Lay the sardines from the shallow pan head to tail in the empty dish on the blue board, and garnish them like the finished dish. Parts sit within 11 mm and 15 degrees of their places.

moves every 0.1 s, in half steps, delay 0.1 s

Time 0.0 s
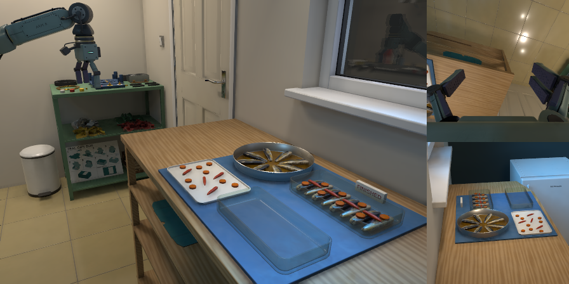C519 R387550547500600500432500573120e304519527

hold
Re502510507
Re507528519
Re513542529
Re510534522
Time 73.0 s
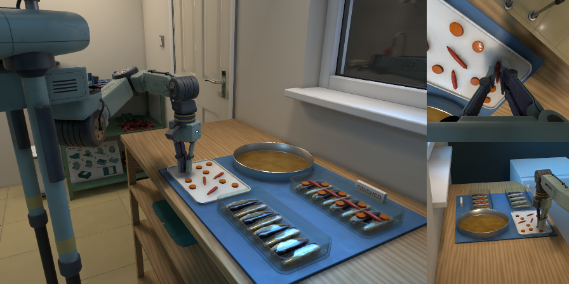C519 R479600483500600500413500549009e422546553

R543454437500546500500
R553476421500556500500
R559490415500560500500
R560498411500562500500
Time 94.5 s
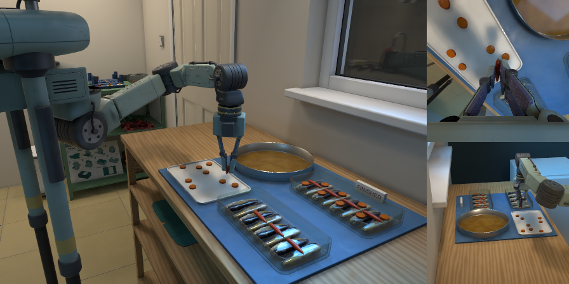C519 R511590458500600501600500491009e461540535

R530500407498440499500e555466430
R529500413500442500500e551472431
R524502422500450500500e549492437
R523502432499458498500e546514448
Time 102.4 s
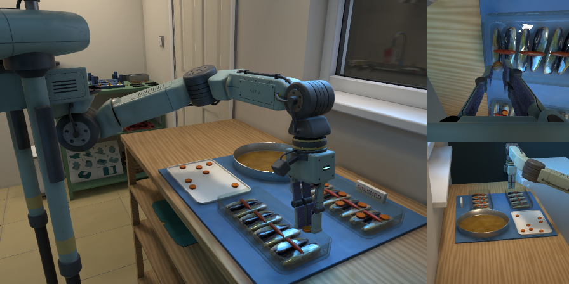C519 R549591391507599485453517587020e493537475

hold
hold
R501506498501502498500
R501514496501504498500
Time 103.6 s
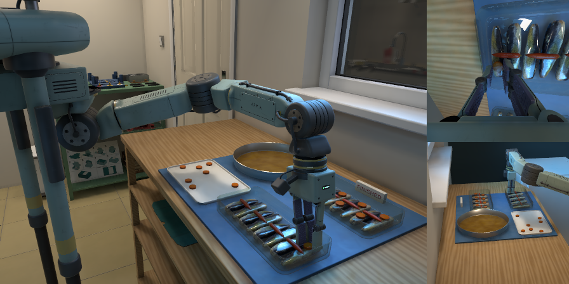C519 R550600390508598484458518589022e495542474

hold
R502498501
R499490502
R498476506
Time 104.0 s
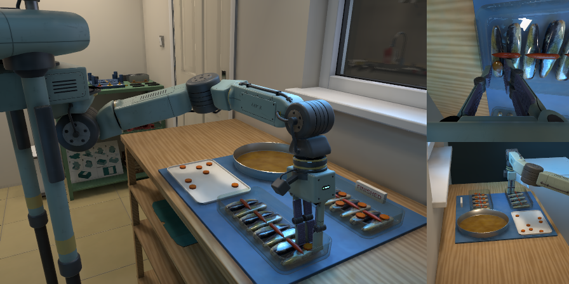C519 R550600390508598485458517589024e495542474

R490460522502500501500e488472521
R479454544e485464537
R467464567504498501500e481468561
R457482586505498504503e477484583
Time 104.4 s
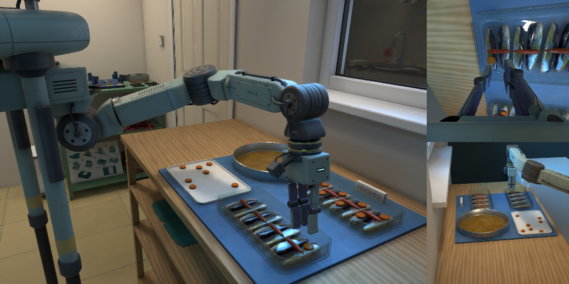C519 R548592396508599485458517589024e493537478

R453494595507498504503e473490588
R452498597507498506500e473506590
R452500597507498506500
R452502597507500506500
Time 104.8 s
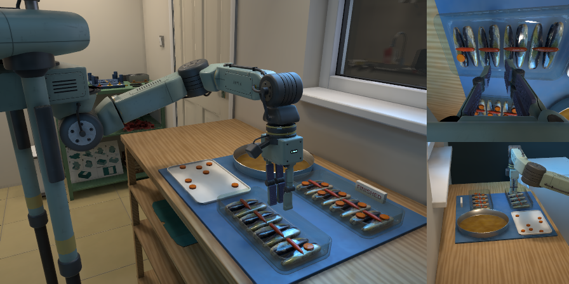C519 R538590415506599490456512589027e487535496

R452502597507500504500
R452500597507498504500e450488575
R452500599507498506500e444486574
R453500595507498506503
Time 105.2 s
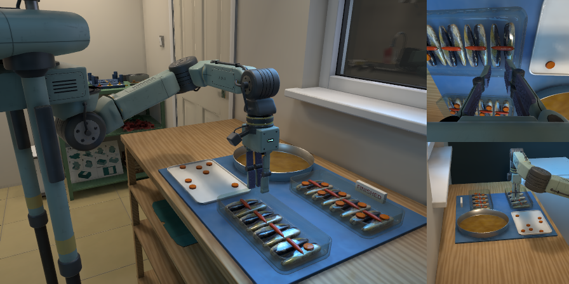C519 R528590435504600494455507589027e478534513

R453504595507498506500
R453506595507498506500
R460510582505500504500e444500553
R467516567505500504500
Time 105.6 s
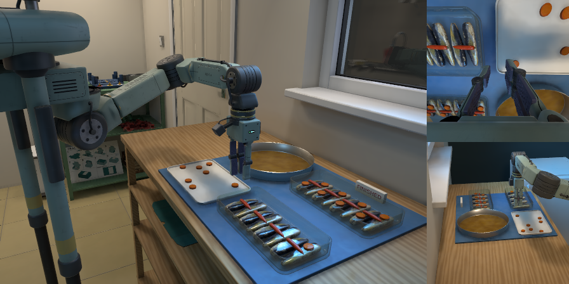C519 R519591454501600498453502588030e466534527

R480518542
R490518522
R495512509
hold
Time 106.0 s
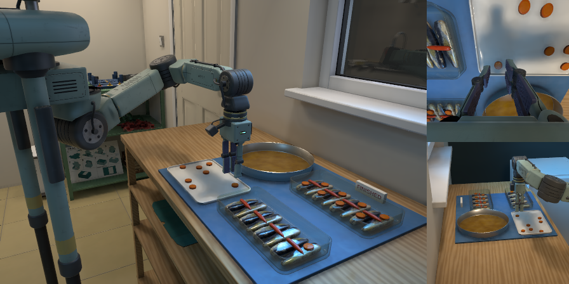C519 R515594462500600500454500589030e459535533

R500500500
hold
hold
R502506501
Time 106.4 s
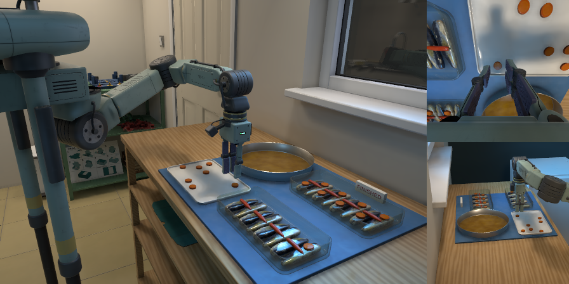C519 R515594462500600500454500589030e459535534

R502514501
R502526501
R501534498
R501534498
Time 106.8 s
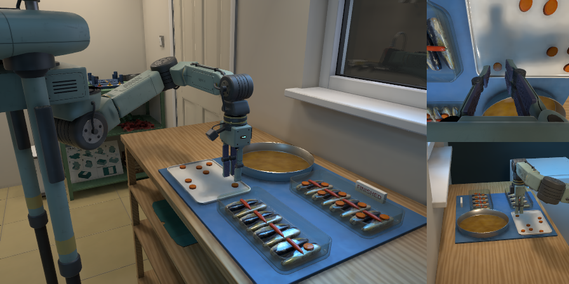C519 R515598462500600500454500589030e460536534

R500528500
R500518500
R500512500
Re498492499
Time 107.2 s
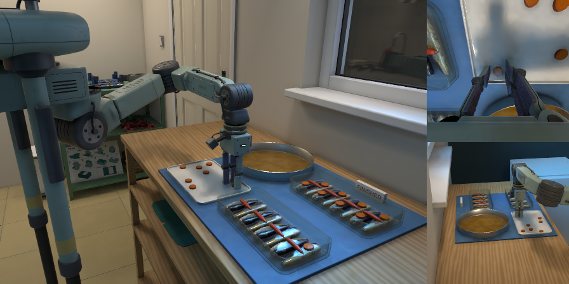C519 R515603462500600500454500589030e461540534

hold
R500500500500498500497
hold
R500500500500500500488
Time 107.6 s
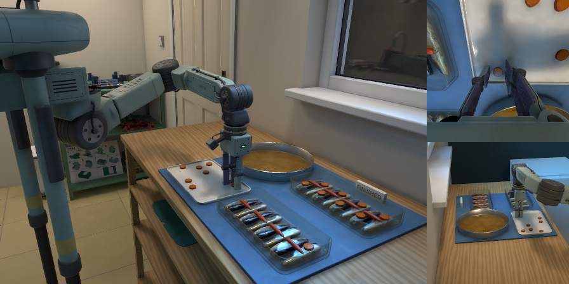C519 R515604462500600500453500588027e461538534

hold
hold
R500498500
R500488500
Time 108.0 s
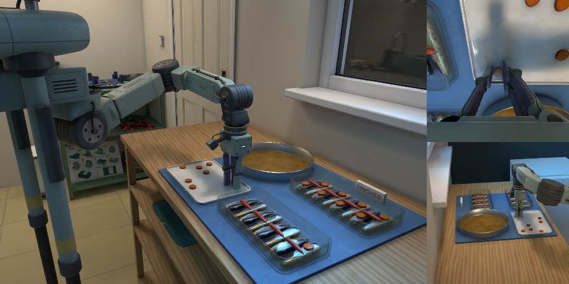C519 R515603462500600500453500588020e460538534

R501472498
R505448483500498500500
R511434461
R518446430500498500500e549488451
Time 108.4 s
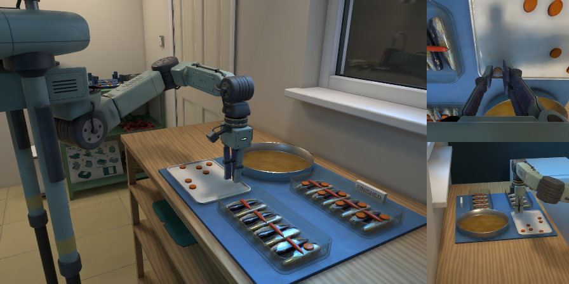C519 R516596460500600500453500588020e461536533

R525470405500496500500e572510435
R529490390e579510420
R529498388500496500500
R530500386
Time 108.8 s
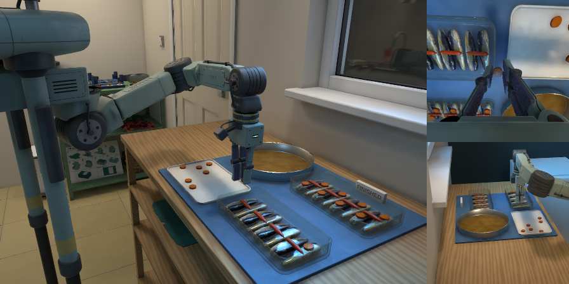C519 R521590441500600500451500587020e473536520

R530502386500496500500
R531502388501496498500e548494401
R531502390499496498500e543498400
R529498388499496498500e537502396
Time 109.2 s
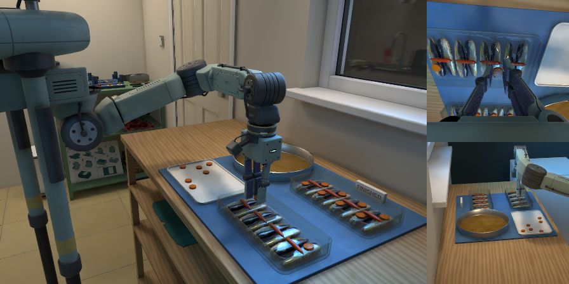C519 R528590415500600501448499585020e488535495

R529500388498496499500e532508393
R528502400e524508399
R524502413499498498500e516508413
R517504438499498498500e509506438
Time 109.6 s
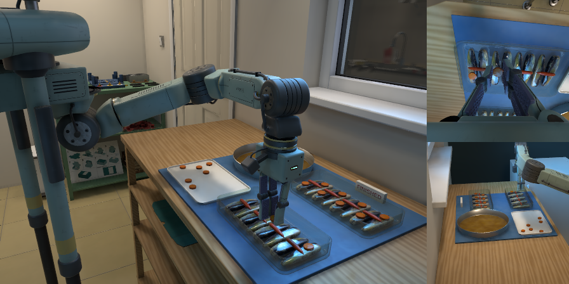C519 R533590396499600500446499584020e492536478

R511504461
R506504485
hold
hold
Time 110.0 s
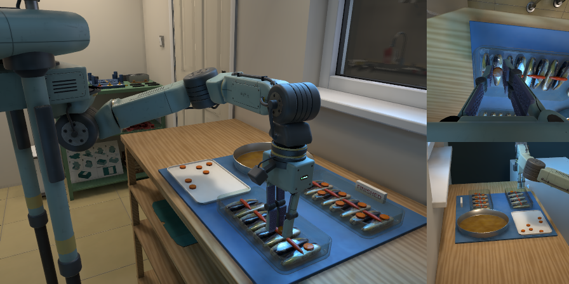C519 R534591389500600500446500584020e494537469

hold
R502506501
R502514501
R500526500
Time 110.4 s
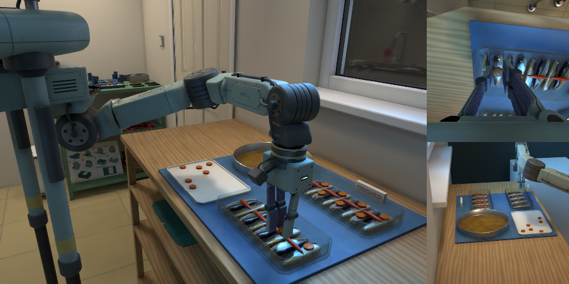C519 R535591389500600500446500584020e494538469

R499534502
R500532500
R500528500
R498518499
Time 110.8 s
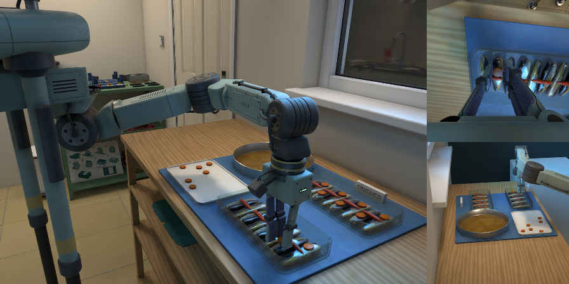C519 R535598389500600500446500584020e495541470

R500510500500500500504
R500504500
hold
hold
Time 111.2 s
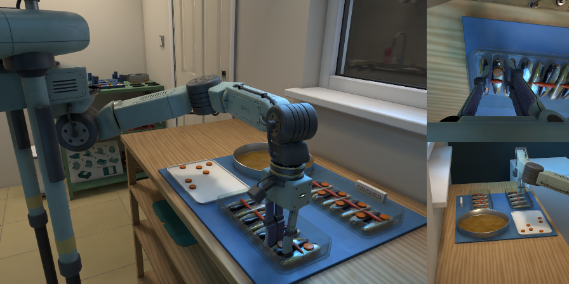C519 R534600389500600500446500584024e495542470

R500498500
R500488500
R499474504e496484501
R486458519500502500500e490470520
R472452542500506500500e485464548
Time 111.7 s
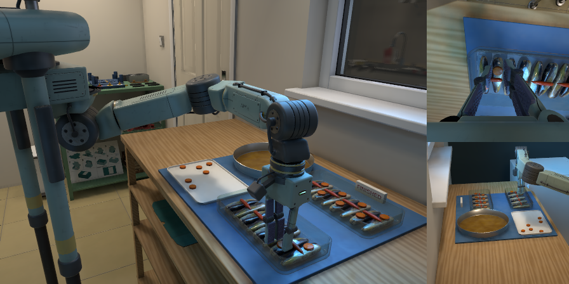C519 R534596389500600500446500584024e494539472

R456464569500512500500
R445482586500516500503
R439496593500518500500
R436500594501518502500e464492604
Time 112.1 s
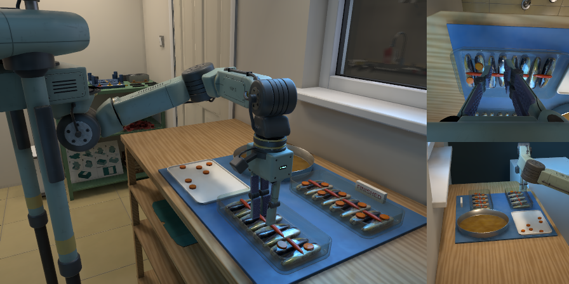C519 R526590401501600500452501588025e491536485

R436500594501518502500e460494599
R436500596501518502500e454498597
R436502596501518502500e448504597
R436502594501516502500e443506592
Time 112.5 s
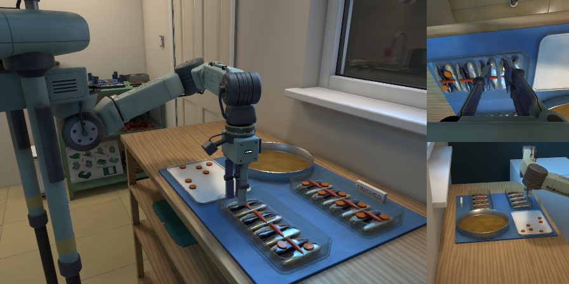C519 R513590421501600500463501593027e483535506

R436500596501516502500e437510592
R436500594501518502503e431514589
R436502594499518502503e424520587
R439504593499518502500
